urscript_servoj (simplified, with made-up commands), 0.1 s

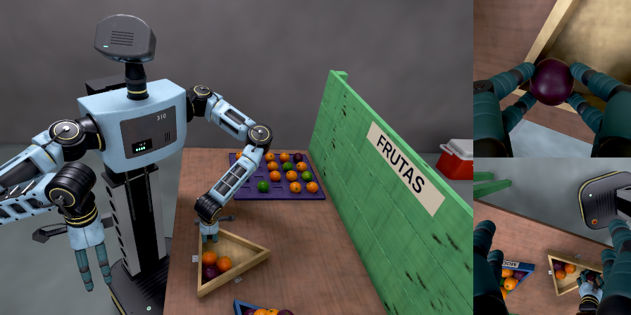R joints 65 69 -42 117 93 -116 -119, 402 -317 324, 0 0 -100, -96 29 0, 112, tips 19 -66 131, 19 66 131, -19 66 131, -19 -66 131. L joints 78 19 -108 97 -92 87 45, 341 76 59, -25 25 -93, 77 -53 -35, 34, tips 19 25 131, 19 -25 131, -19 -25 131, -19 25 131. Torso joints 754. Base. Camera 891 -398 928, -56 59 -58, 68 73 8
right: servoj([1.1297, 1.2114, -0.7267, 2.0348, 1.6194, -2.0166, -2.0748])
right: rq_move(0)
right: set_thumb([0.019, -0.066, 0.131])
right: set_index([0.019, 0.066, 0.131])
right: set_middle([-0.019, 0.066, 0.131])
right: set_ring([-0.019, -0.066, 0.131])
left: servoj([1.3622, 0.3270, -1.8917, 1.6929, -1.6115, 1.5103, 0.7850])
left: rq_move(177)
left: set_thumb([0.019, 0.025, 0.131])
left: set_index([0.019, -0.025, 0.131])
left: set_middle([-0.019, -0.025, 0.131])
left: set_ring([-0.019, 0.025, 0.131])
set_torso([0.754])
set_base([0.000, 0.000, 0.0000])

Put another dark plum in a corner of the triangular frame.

right: servoj([1.1273, 1.2157, -0.7255, 2.0348, 1.6209, -2.0136, -2.0783])
left: servoj([1.3486, 0.3276, -1.9015, 1.6868, -1.6301, 1.4907, 0.7827])
left: rq_move(211)
left: set_thumb([0.019, 0.020, 0.130])
left: set_index([0.019, -0.017, 0.129])
left: set_middle([-0.019, -0.016, 0.129])
left: set_ring([-0.019, 0.017, 0.129])
set_base([0.000, 0.000, -0.0001])
